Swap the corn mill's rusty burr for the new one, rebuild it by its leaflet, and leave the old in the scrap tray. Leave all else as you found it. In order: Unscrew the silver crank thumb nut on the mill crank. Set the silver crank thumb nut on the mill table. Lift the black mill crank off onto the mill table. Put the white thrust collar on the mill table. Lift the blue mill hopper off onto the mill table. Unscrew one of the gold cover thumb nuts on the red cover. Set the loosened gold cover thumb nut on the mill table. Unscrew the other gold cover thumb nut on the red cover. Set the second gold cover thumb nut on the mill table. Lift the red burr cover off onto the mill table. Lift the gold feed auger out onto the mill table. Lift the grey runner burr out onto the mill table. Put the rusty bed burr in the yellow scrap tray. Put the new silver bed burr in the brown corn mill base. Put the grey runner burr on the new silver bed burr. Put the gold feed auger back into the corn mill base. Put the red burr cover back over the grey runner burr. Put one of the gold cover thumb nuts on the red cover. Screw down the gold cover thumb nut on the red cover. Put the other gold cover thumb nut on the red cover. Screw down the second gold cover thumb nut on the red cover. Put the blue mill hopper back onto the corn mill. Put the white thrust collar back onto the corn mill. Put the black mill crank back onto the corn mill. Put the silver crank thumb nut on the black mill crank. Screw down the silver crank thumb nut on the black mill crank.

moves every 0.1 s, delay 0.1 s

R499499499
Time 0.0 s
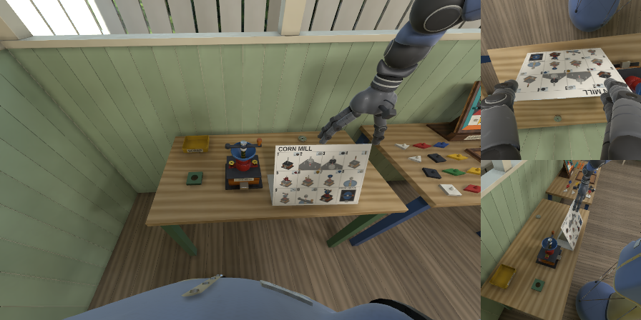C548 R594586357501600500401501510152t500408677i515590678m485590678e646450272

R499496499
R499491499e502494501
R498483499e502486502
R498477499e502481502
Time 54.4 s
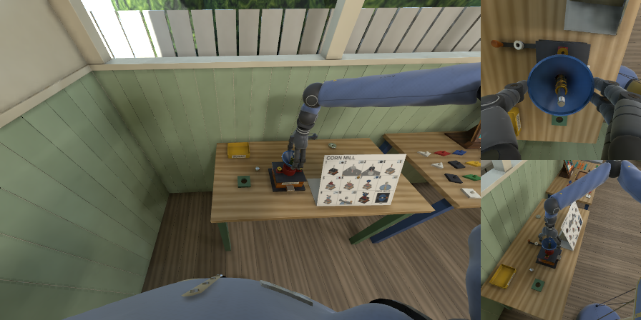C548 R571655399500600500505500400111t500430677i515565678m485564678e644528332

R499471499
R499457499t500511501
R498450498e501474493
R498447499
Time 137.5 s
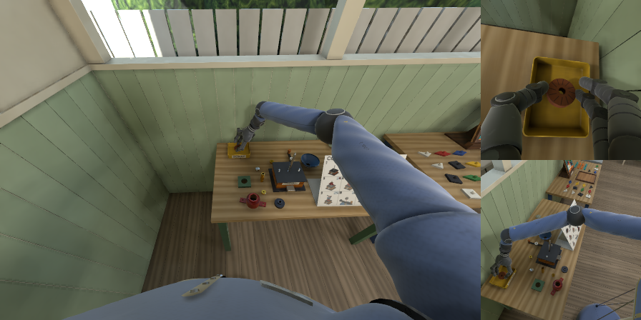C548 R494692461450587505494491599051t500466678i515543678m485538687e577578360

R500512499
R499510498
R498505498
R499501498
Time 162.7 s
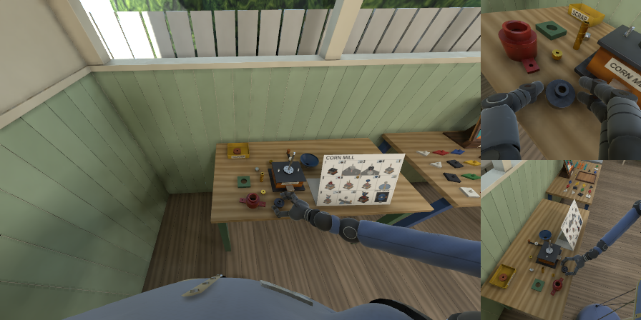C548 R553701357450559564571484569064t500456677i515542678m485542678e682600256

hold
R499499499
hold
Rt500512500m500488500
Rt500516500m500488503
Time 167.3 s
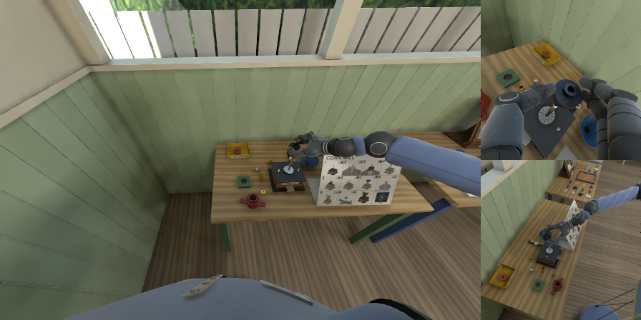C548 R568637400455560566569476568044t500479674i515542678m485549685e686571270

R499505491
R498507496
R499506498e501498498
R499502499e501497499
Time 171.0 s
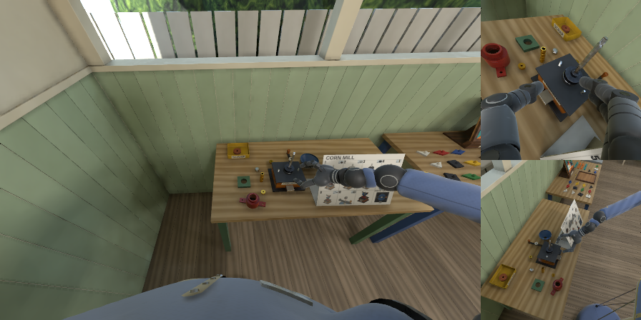C548 R576663374453569554556476579076t500456676i515543678m485566679e690571254

R456500494485478483500m500496500e476501578
R464501505489481483500m500495500e470498580
R468500509491482484500m500494500
R469501511491482484500m500493500
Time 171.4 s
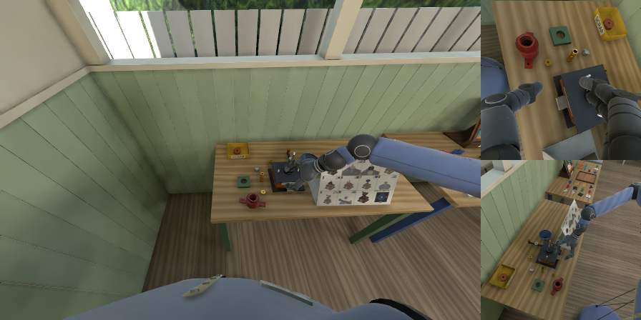C548 R561664371457585529528482594074t500455676i515543678m485562678e682572281

R471503515492483484500m500493500
R471504517493484484500m500493500
R471505517493484484500m500493500
R470507522494485484500m500493500e440489568
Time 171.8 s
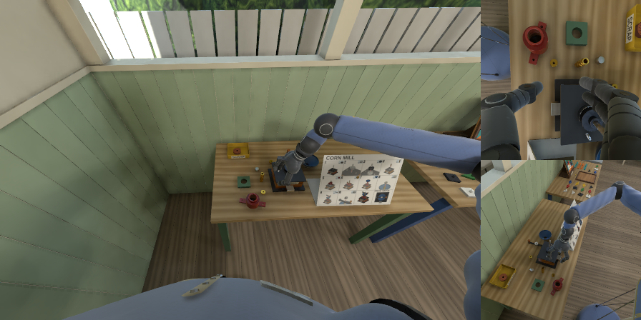C548 R549666377474596509497490600070t500455676i515543678m485553678e664570311

R468512529497486485500m500493500e436491563
R468516532499487487500m500494500e436486556
R471519533499488488500e435470552
R478519528500491490500e442468542
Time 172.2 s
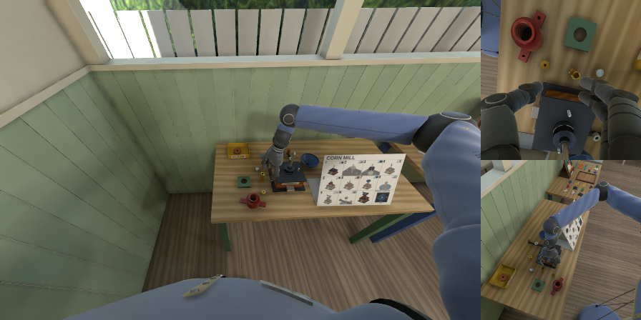C548 R538673389492600500476498597066t500455676i515543678m485545678e639566337

R486519517501495494500e460478526
R493515507501498497500e478489513
R498506502501499499500e493496504
hold
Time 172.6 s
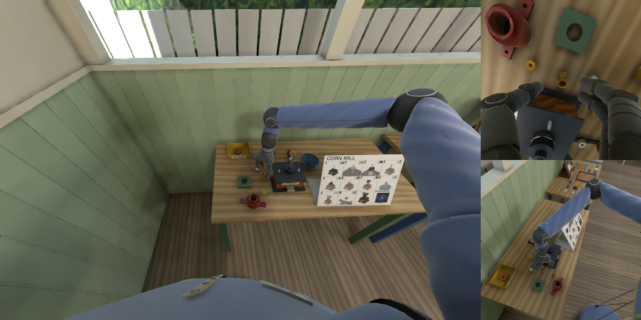C548 R534680395500600499470501595066t500455676i515543678m485544678e621555349

hold
hold
hold
hold
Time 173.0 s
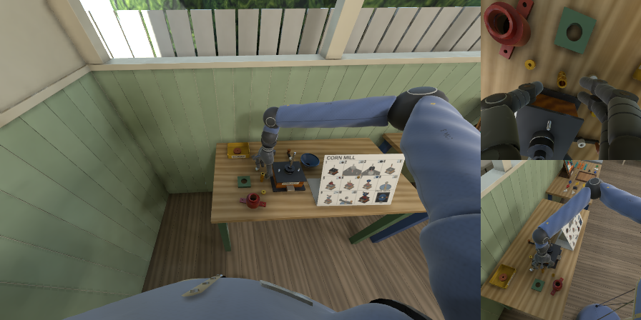C548 R533680396500600500469500595066t500455676i515543678m485544678e621554349

hold
hold
R499507498t500504501i500495500m500495500
R499517497
R499527498t500505500i500495500m500495500
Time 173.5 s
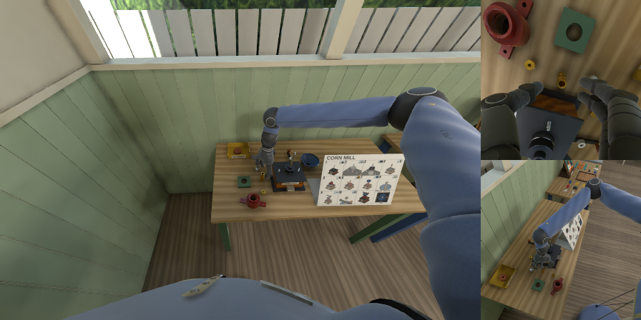C548 R533681396500600500469500595064t500456676i515543678m485543678e620555350

R500532499t500505500i500495500m500495500e494520501
R500531498t500505500i500495500m500495500
R499524498t500505500i500495500m500495500
R500516498t500505500i500495500m500494500
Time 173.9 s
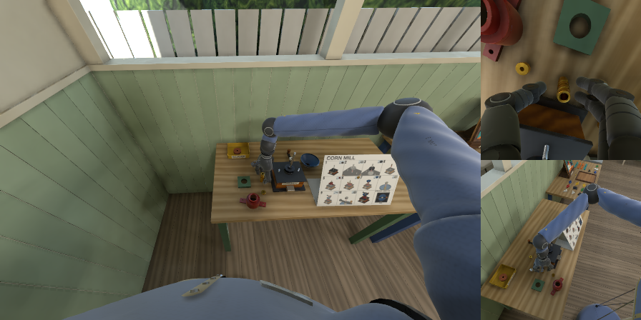C548 R533695395500600499469501595051t500462677i515536678m485537678e618563350

R499509499t500505500i500495500m500495500
Rt500505500i500495500m500495500
Rt500505500i500495500m500495500
Rt500505500i500495500m500495500
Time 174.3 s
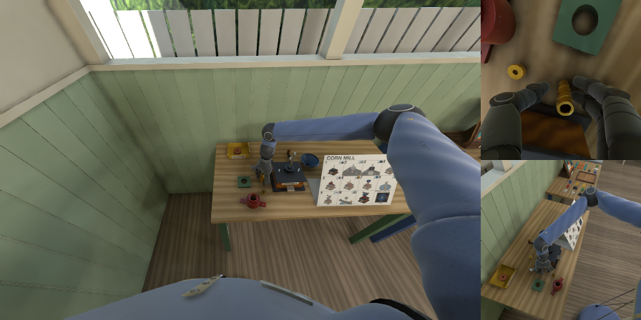C548 R533700395500600500469500595039t500469677i515530678m485531678e618567350

Rt500505500i500495500m500495500
Rt500505500i500495500m500495500
Rt500505500i500495500m500495500
R500499499t500505500i500495500m500495500
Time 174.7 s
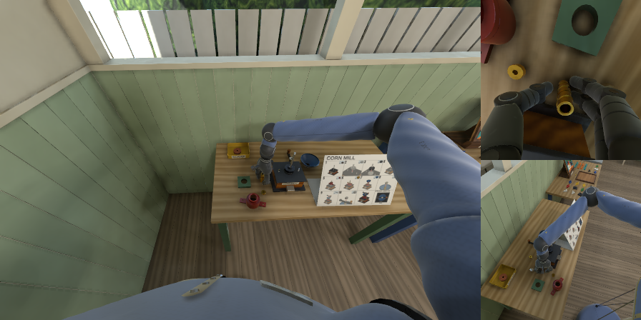C548 R533700395500600500469500595028t500474677i515525678m485525678e618567350

Rt500505500i500495500m500495500
R500498499t500505500i500495500m500495500
Rt500505500i500495500m500494500
Rt500505500i500494500m500494500
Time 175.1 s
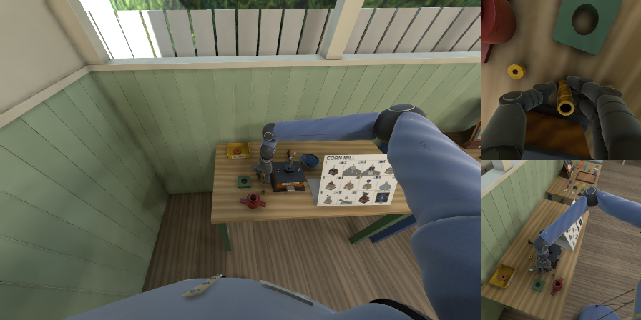C548 R534700395500600500469500595015t500481677i515519678m485519678e618567349

Rt500505500i500494500m500494500
Rt500502499i500498499m500498499
Rt500506497i500495497m500495497
R499492499t500510495i500492496m500492496
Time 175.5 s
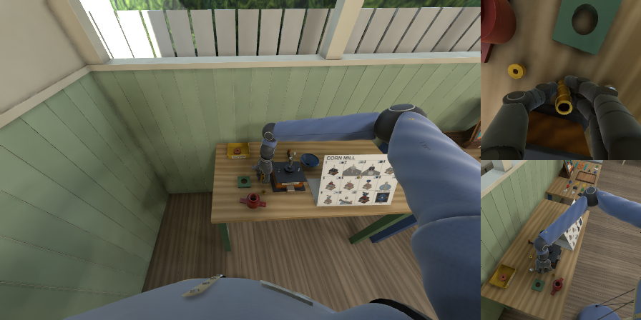C548 R534700395500600500469500595009t500484677i515515679m485515679e618567349

R499478500t500511495m500491496
R500462500t500511495i500492497e506477500
R502449500m500491497e510469498
R506440500e513466496
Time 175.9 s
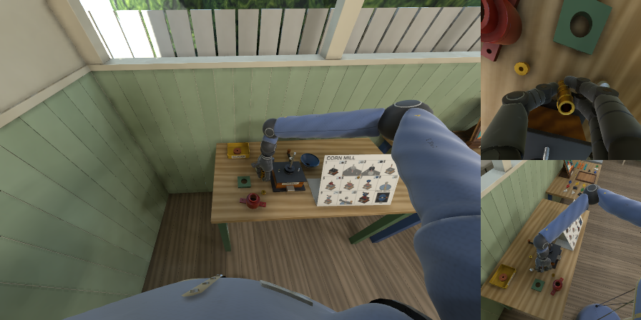C548 R534692395500600500469500595007t500485676i515515678m485515678e620562349

R511438501
R517438502
R521439503e517463489
R527441503e519461486
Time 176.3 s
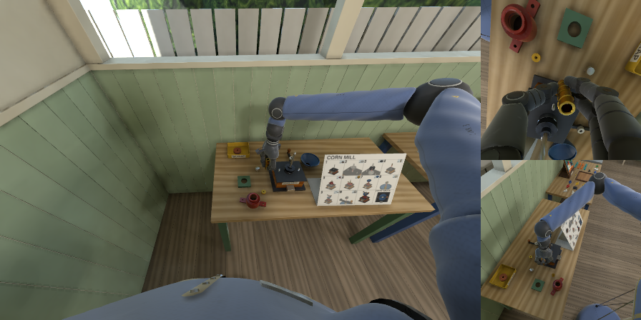C548 R539665396499600501469499595006t500485676i515515678m485515678e627546346

R532445504
R538449504499499499500
R544453505
R548461505e526470475
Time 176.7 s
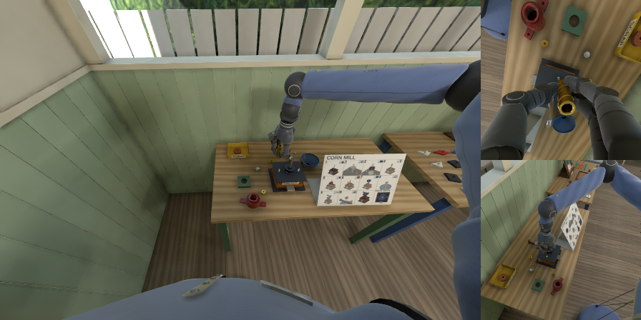C548 R552643397500600500469500595006t500485676i515515678m485515678e638531338

R550472505e520458475
R542486504e512460480
R529502502500500499500e504475489
R515509501e501490496
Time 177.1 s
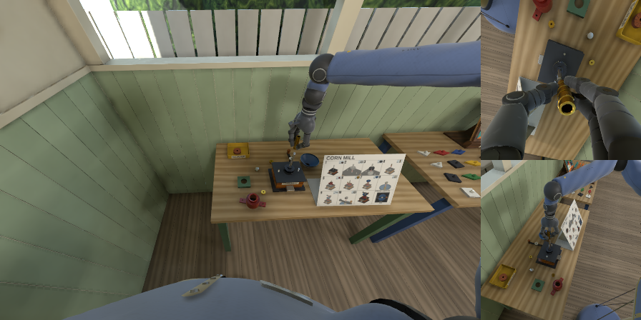C548 R572632400499600500468500595006t500486676i515515678m485515678e646516328

R505505501e501499499
hold
hold
R499497498
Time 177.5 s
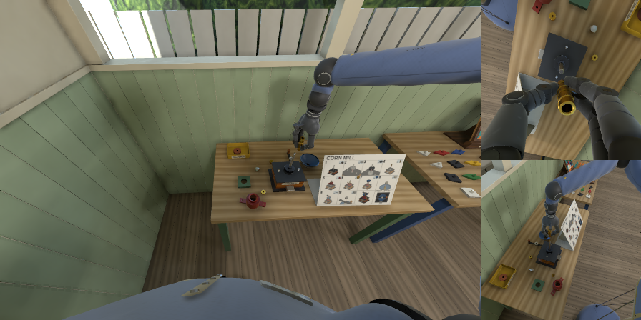C548 R577635400500600500468500595006t500486676i515515678m485515678e646513326

R499498498
hold
hold
R498498499
hold
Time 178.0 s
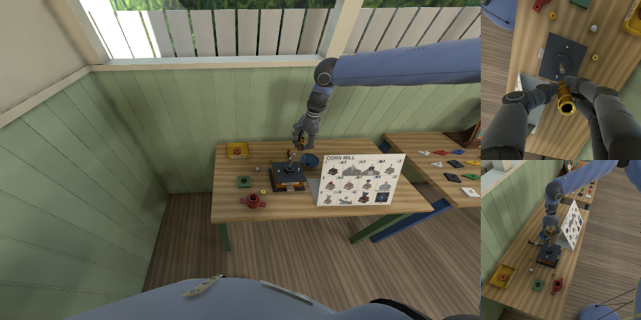C548 R577635400500600500468500595006t500486676i515515678m485515678e647513327

hold
hold
R491501493503500501500
R484504489506500501500
R486506490505500501500e505505497
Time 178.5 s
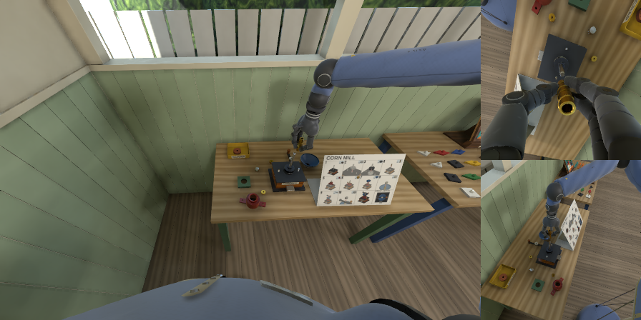C548 R575636398499600502468497595006t500486676i515515678m485515678e647514326

R492506495503500501500
R496506498
R498506499
hold
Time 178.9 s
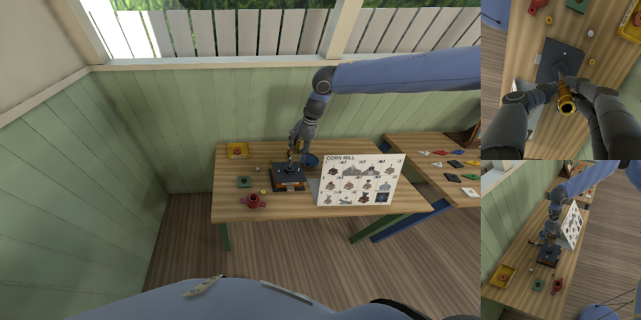C548 R572639397499600507468493595006t500486676i515515678m485515678e649515326

R499500498
hold
hold
R499505499
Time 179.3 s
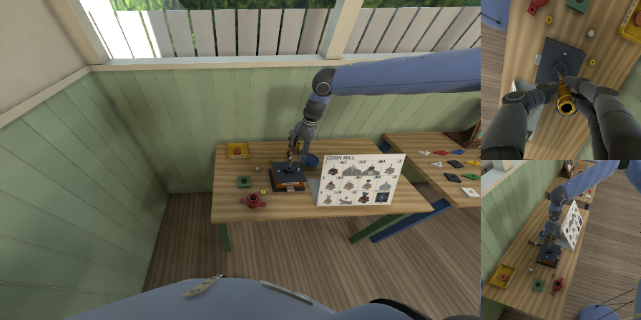C548 R572640397498600507468493595006t500486676i515515678m485515678e649516326

R499514499
R499523499
R499529499e497517507
R499534498e496520508
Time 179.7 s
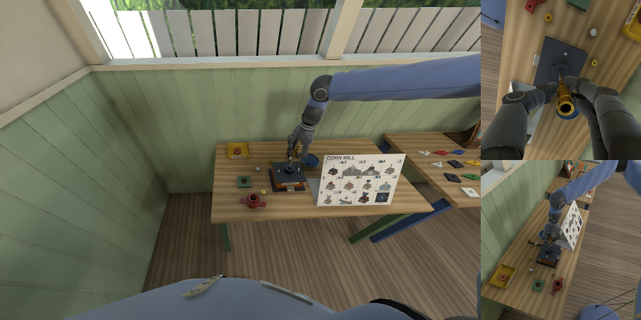C548 R572647397498600506468493595006t500486676i515515678m485515678e649520327

R499534497e497521507
R499530497
R499524498t500509497i500491497m500490496
R499518498
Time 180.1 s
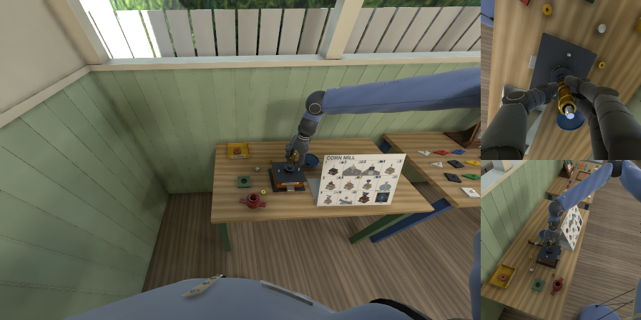C548 R572662397499600506468494595006t500486675i515515678m485515678e647527330

R498512498
R499506498
hold
hold
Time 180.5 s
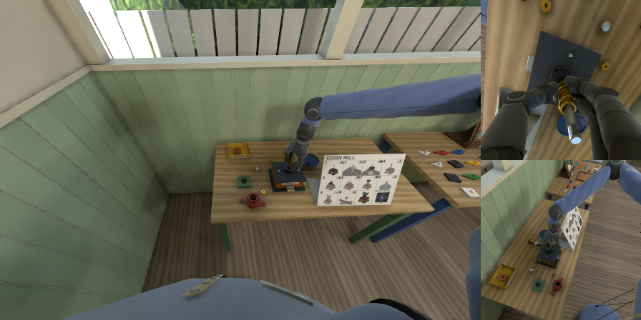C548 R572666397498600506468493595006t500486676i515515678m485515678e647532331

Rt500506497i500493497m500492497
R499498498t500502499i500497499m500497499
Rt500499500i500501500m500501500
R499495498t500498500i500502500m500502500
R499484498t500497500i500503500m500503500
R499471499t500496500i500504500m500503500e503484495
R499460499t500488500i500511499m500511499e502478494
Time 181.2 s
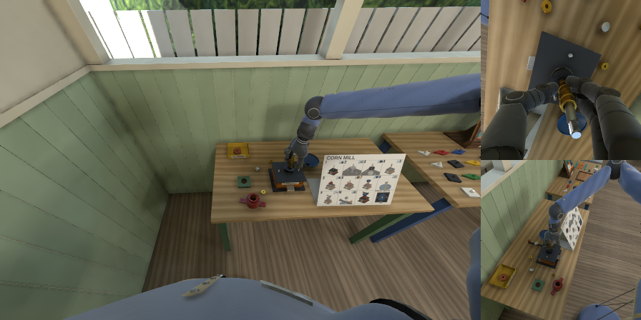C548 R572664397498600507468493595012t500484676i515519679m485519679e647530330

R498456499t500480500i500520499m500518499e501477494
R498454499499500501500t500474501i500524500m500523500e503479492
R494456496498500502500t500473500i500526500m500526500e503481492
R479470484497501505500t500479500i500518500m500520500e504492494
